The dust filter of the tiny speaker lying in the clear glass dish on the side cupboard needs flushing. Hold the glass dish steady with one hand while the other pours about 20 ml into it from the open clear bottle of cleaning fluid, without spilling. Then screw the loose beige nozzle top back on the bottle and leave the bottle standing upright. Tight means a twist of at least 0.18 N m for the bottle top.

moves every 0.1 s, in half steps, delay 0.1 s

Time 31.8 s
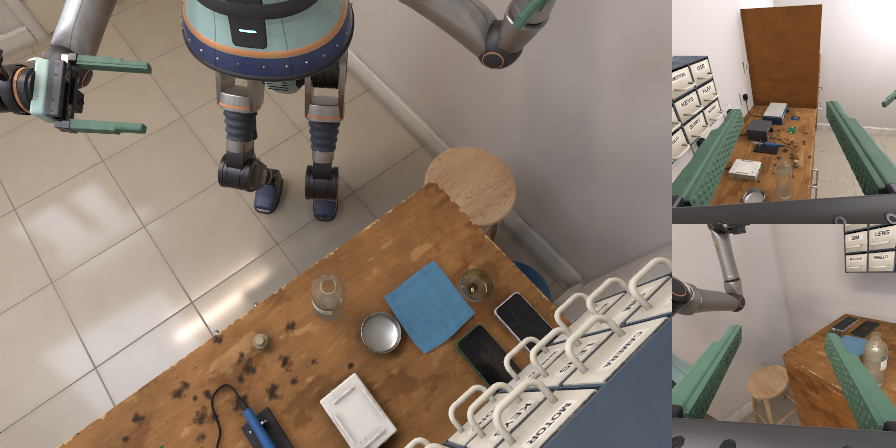C566 R434622357600506499497530405080e367664411 L546582360436507424424495564080e583649414

hold
R500504500 L500504500
R500518500e500516500 L500516500e500516500
R500534500e500534500 L500532500e500532500
R500546500e501544502 L500546500e497546499
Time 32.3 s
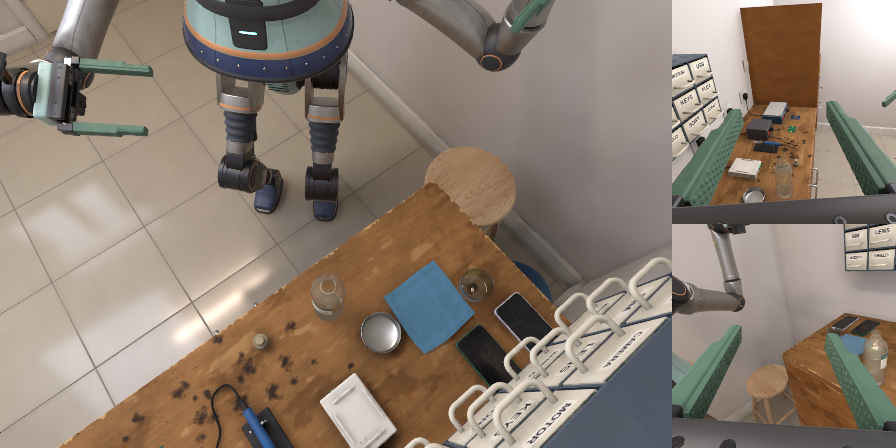C566 R434626357600506499497530405080e367668412 L546586360436507424423495564080e583653414

R500550500e500544504 L500550500e495550498
R500544500e501542502 L500544500e497544499
R500540500e500540500 L500540500e500540500
R500538500e499540498 L500540500e501540502
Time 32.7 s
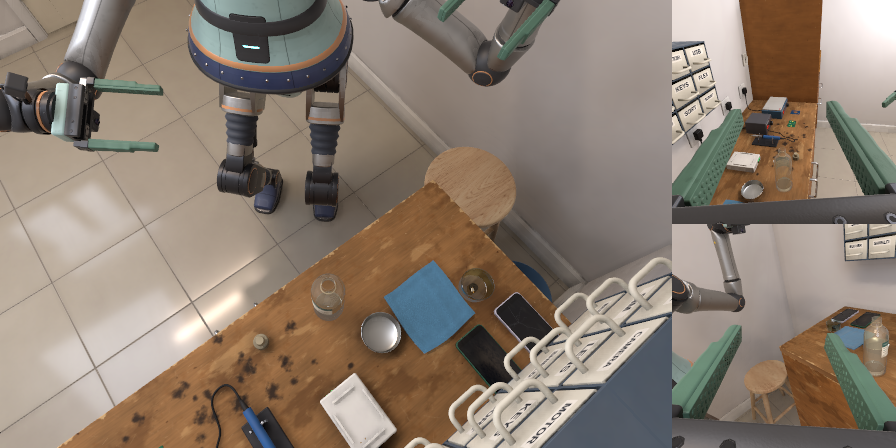C566 R434636357600506499497530405080e367678412 L546596360436506424423495564080e582663414

R500538500e499540498 L500540500e501540502
R500540500e499540498 L500540500e503538501
R500532500e500538496 L500532500e505530502
R500518500e499524494 L500518500e507518501
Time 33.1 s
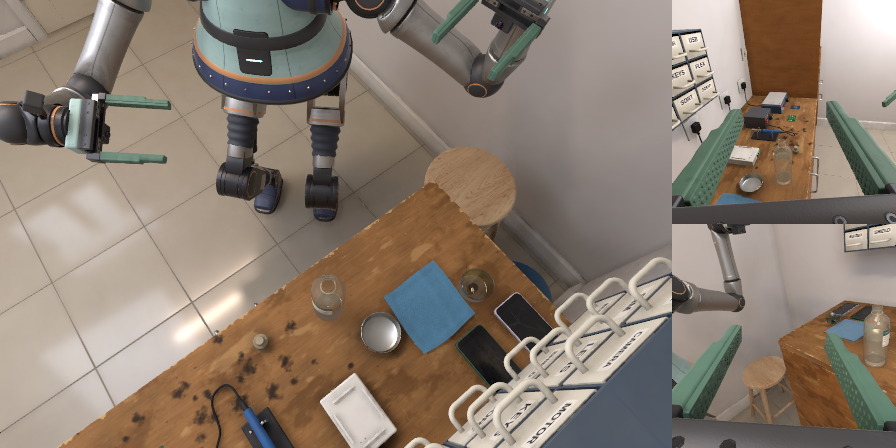C566 R434644357600506499497530405080e367686412 L546604360436507424423495564080e582671414

hold
hold
L500500500
hold
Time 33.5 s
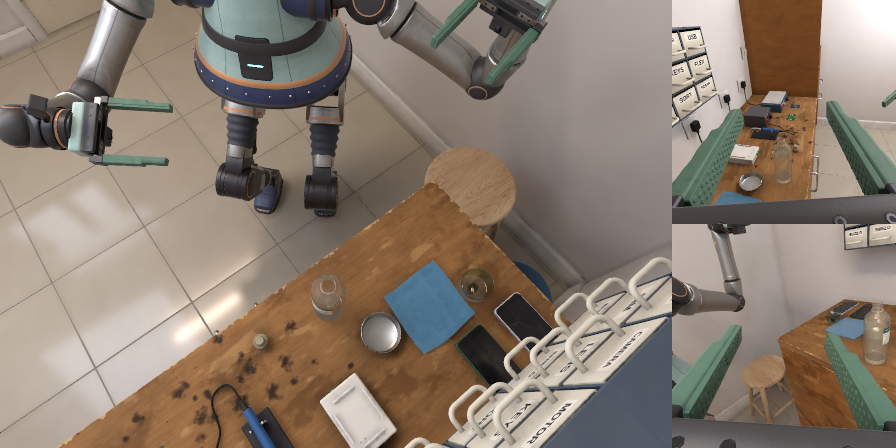C566 R434645357600506499497530405080e367687411 L546605360436507424423495564080e583672414

hold
R508504494498502501500 L504514494504498498500
R520512486497506504500 L509532482510492497500
R534522475495512504500 L516556468517486494500
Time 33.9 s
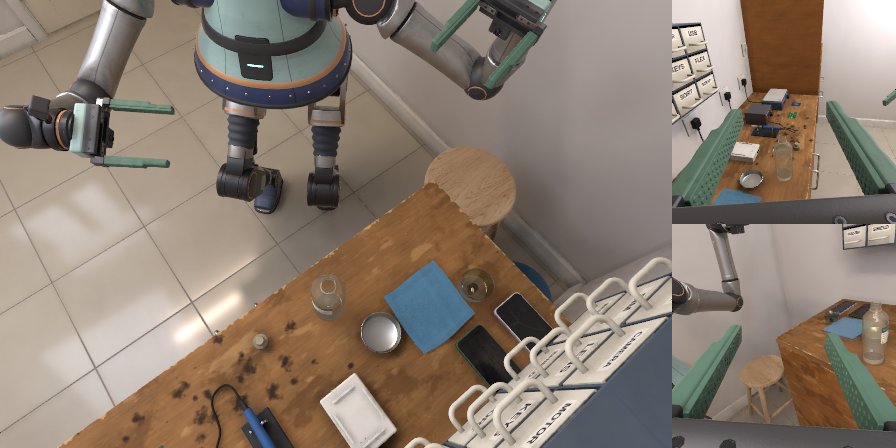C566 R436646355600508497495529404080e368688411 L547608358438510422422494562080e583673415

R547530464495516507500 L521580457524482491500
R554536456495518507500 L524594448530480488500
R556536455495518507500 L526596448531480490500
R554536456493520508500 L527596449531478490500
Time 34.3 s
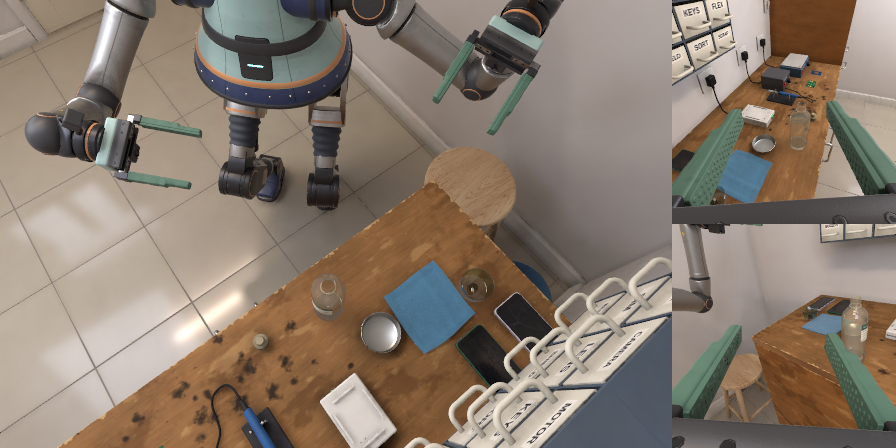C566 R448653346598512484481525405080e372690410 L552627348450530419413489549080e582677419

R553534459494520510500 L528594451528478489500
R555534458495520509500 L528594451528478489500
R554534456495518507500 L528594451530478488500
R552536455493518508500e538510491 L528590453530478488500
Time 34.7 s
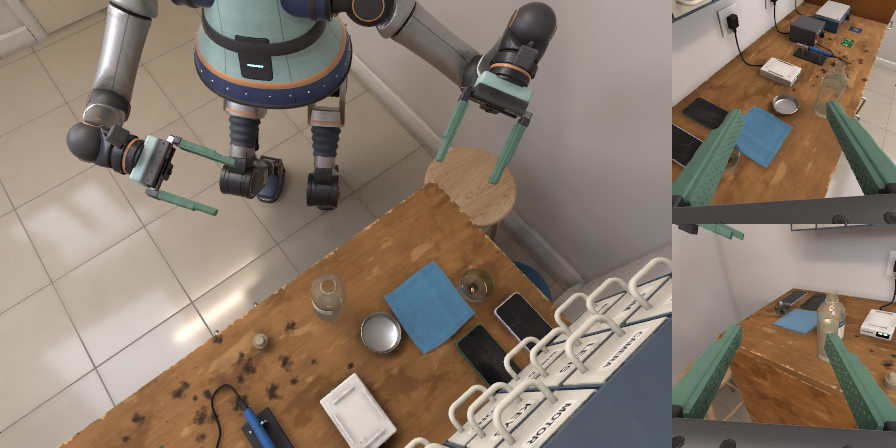C566 R460660337594518470467519408080e378691408 L557647337467551421406488531080e583677422

R553536457493520508500 L531588454530478488500
R555534458494522510500 L537582453528478489500
R553534457494522510500 L546572453529480491500
R551532458493520508500 L551562453529480491500e519440480
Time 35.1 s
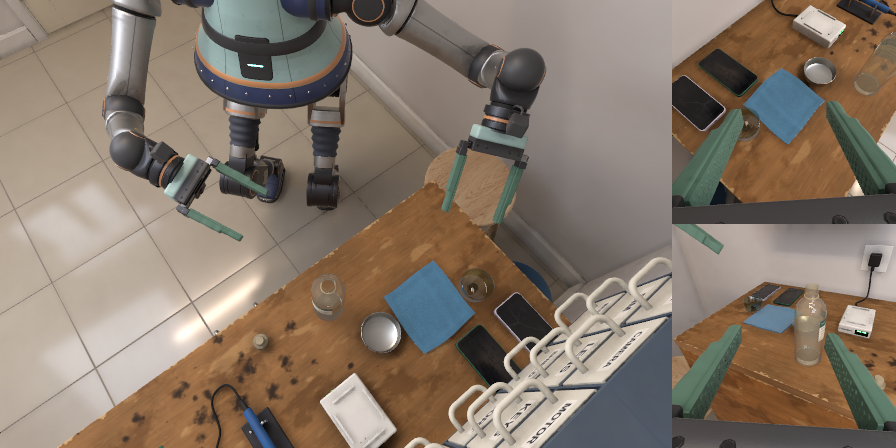C566 R471668327586522455452511413080e386693405 L566665326484570431401491513080e587669422

R549532459495518507500 L552554455526480490500e512440470
R547532460495518507500 L547556460522480490500
R547534460493518508500 L539564466518482491500
R543540464495516507500 L525572473515488495500
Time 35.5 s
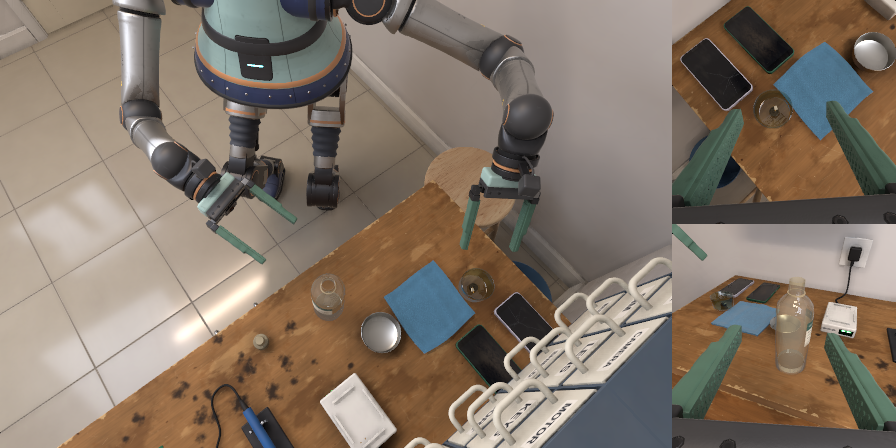C566 R482676318578525443440504420080e397694403 L576679318499582443400497498080e587661415

R533546471496512506500 L511578481512492497500
R525544477497510504500 L503576488507494497500
R516536483499508503500 L501560493505496497500
R511524490 L500538496504498498500
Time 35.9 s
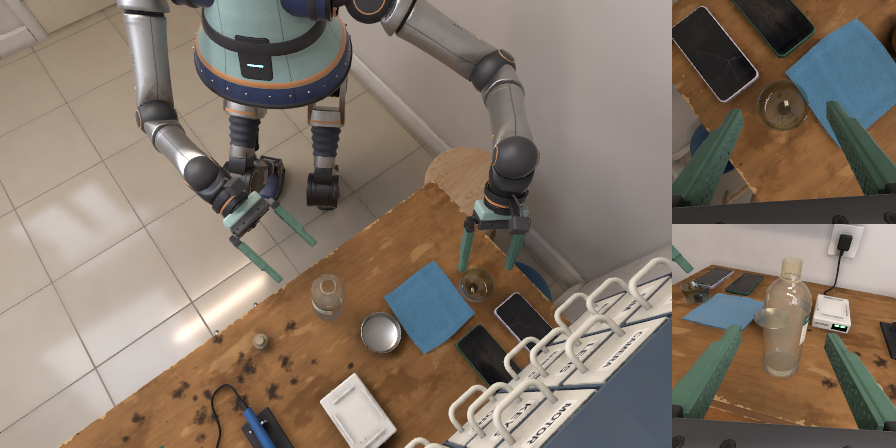C566 R488685313573526437434500425080e404695404 L578694315503586449400499493080e585666412

L499516498502498499500
R501502497
hold
R500498500
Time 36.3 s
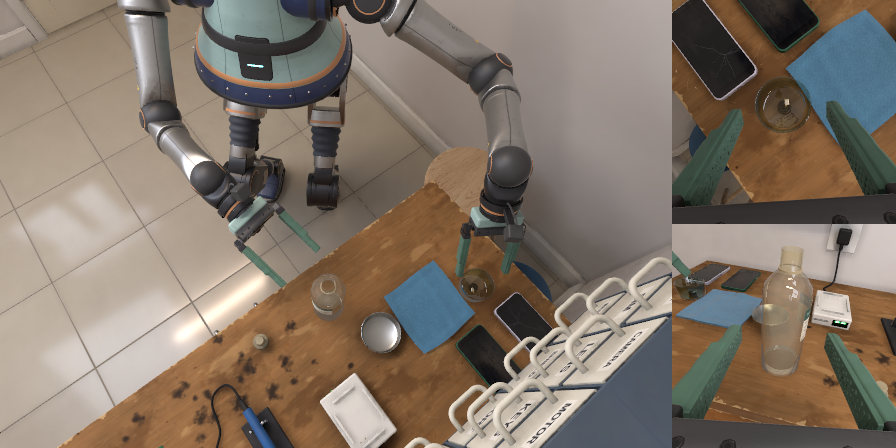C566 R489686312572526436434500425080e404695404 L577696314504587450400500492080e584666412

hold
hold
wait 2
R507504492 L503512496
R518508482498500501500 L504524494
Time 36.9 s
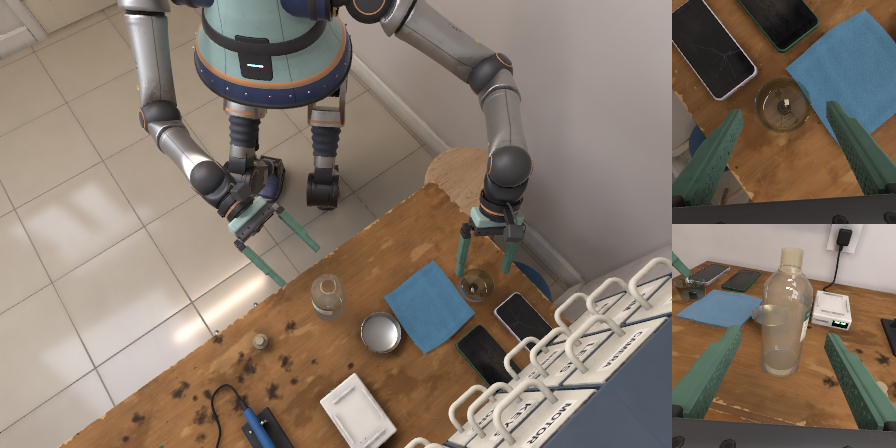C566 R489686312572526436434500425080e405695403 L577696314504587450400500492080e584667412

R531512472 L505536491
R536514465 L506542488
R538514464 L504540485
R537514467 L502536481
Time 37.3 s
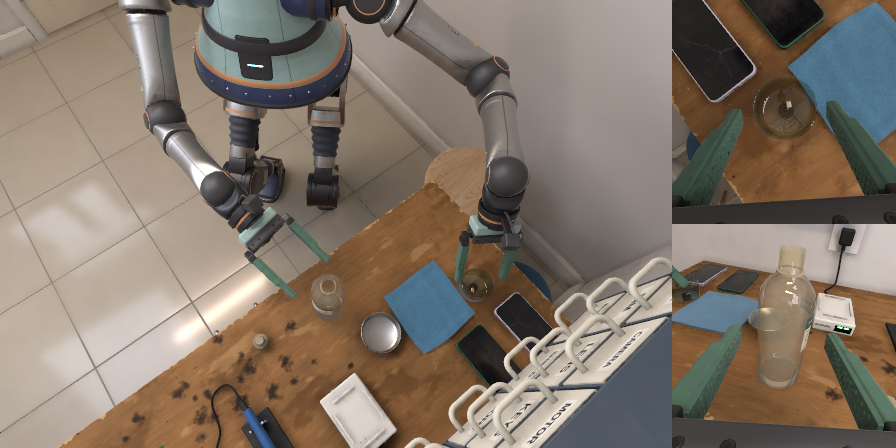C566 R495689306573526436434500425080e412690399 L579705312504587450400500492080e582670411

R537514467 L501532479
R535512467 L502532481
R528510475 L499526485
R520508482 L501518488
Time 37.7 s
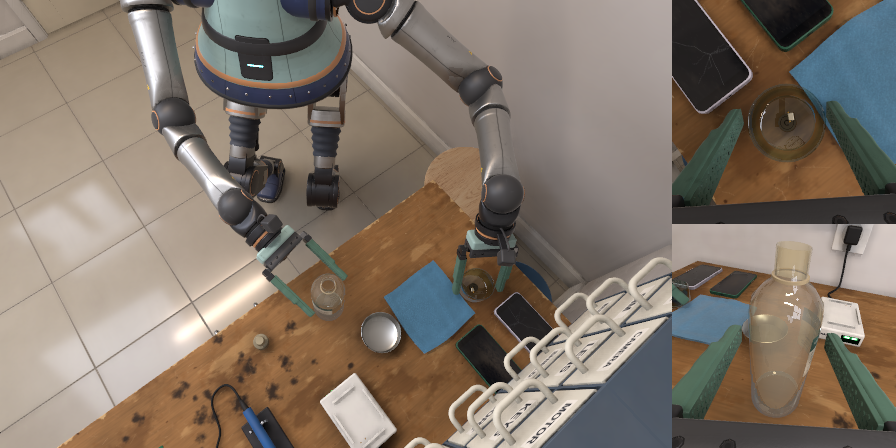C566 R503691299573526436434500425080e419682395 L579712308504587451400500492080e579673408

R511504490 L502510495
hold
hold
R499502498500502500470 L500506500501500497477
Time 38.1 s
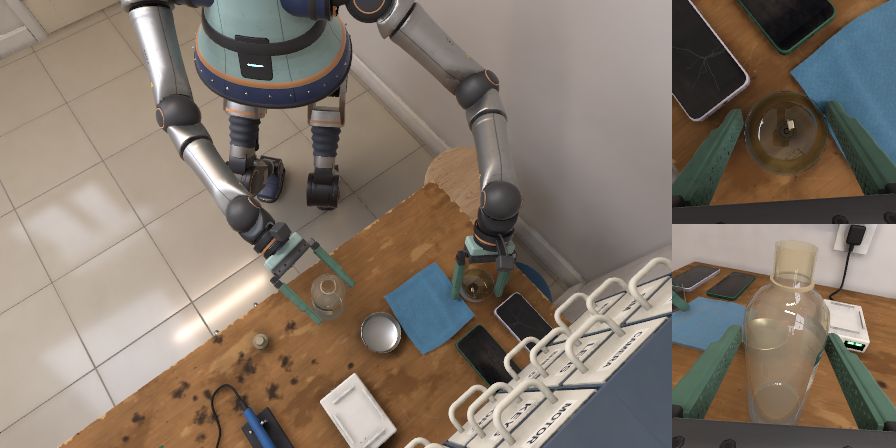C566 R505692297573526436434500425080e421680394 L579713307503586450400499492080e579673407

hold
R500500500 L501506502
hold
hold
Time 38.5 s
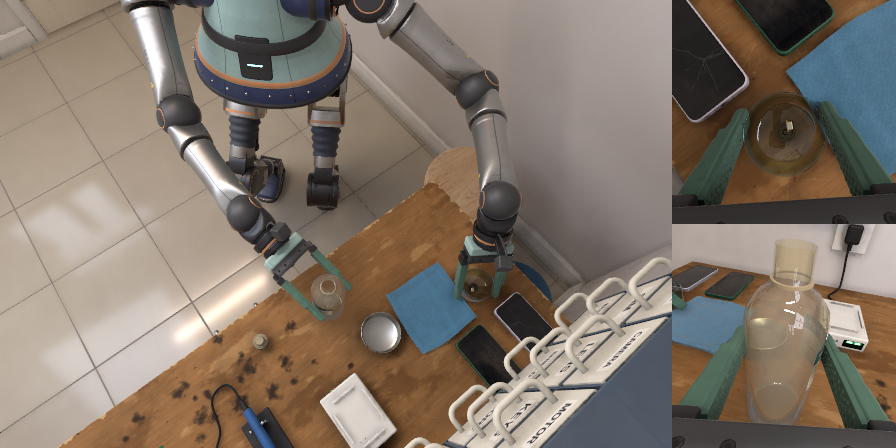C566 R505692297572526436433500425062e421681394 L579713307504586449400500492067e579673407

hold
hold
hold
hold
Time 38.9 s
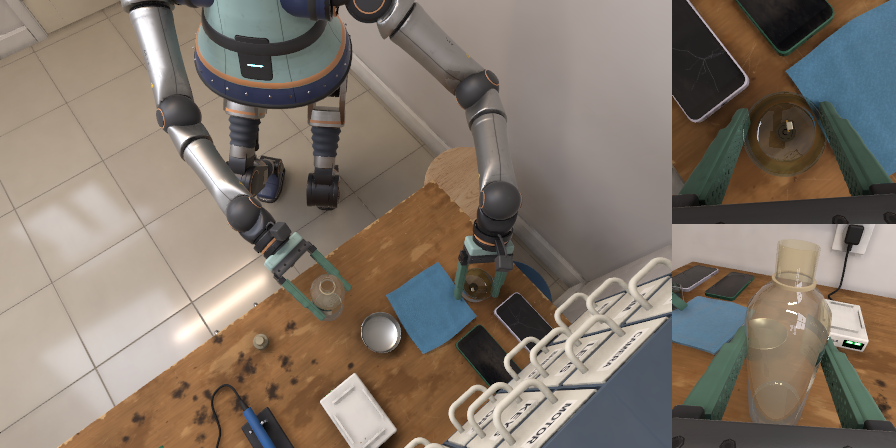C566 R505692297572526436433500425062e421681394 L579713307504586449400500492067e579673407

hold
R501502497
hold
hold
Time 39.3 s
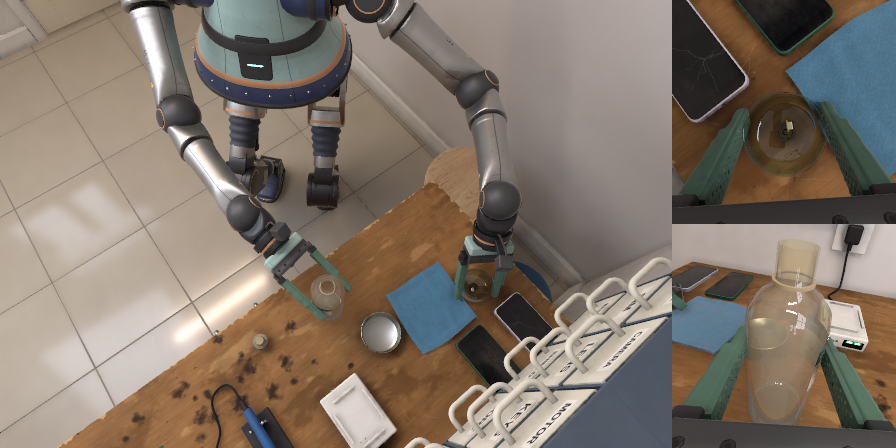C566 R505692297572526436433499425062e421680394 L579713307504586449400500492067e579673407

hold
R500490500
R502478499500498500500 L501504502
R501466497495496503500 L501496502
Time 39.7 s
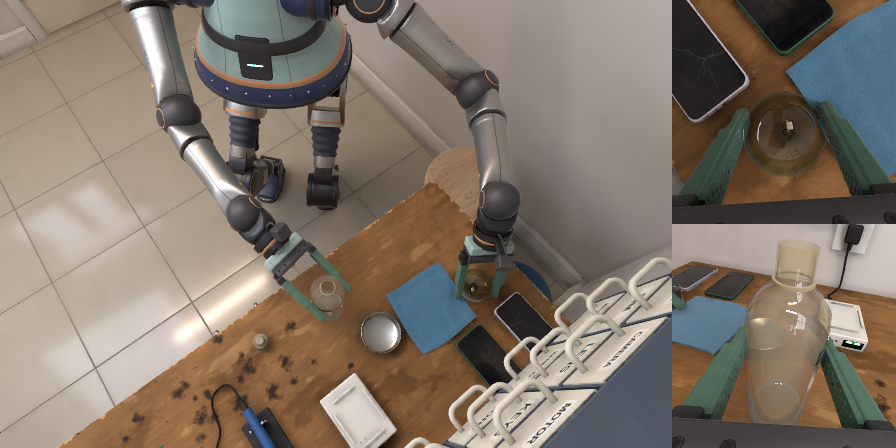C566 R505691297572526436434500425062e421680394 L579713307504586450400500492067e579673407

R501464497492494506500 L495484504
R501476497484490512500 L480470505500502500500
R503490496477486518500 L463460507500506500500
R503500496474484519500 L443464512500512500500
